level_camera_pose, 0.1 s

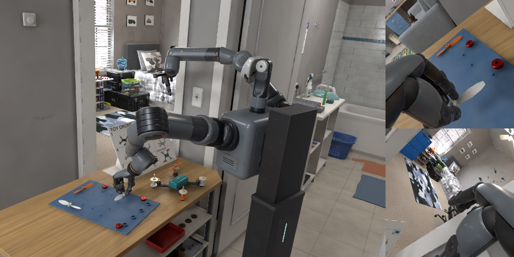R -108 357 1725, 11 90 42, -30 -37 88, 96, tips 17 -13 122, 29 106 123, 6 107 125, -18 107 121. L -239 731 1226, -3 100 0, 89 2 -45, 9, tips 16 -32 123, 24 -57 125, 6 -57 125, -13 -41 60. Base. Camera 828, 3 32 95, 100 -8 0
R473589681511590542470463588096t500500500i500500500m500500500r500500500 L440683556497600500589502455009t500500500i500500500m500500500r500500500 B500500500

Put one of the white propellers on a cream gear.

R473589682 L447679569498600500588502452000t501489497i500505498m500505498r500500499
